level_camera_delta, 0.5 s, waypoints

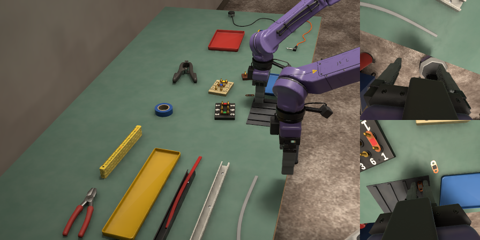R 232 861 1439, -3 100 2, 28 -1 96, 18. L 234 769 984, 0 100 0, 13 0 99, 94. Camera 880, -3 55 84, 100 5 0

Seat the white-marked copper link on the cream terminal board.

R499499501506500522500 L500500500
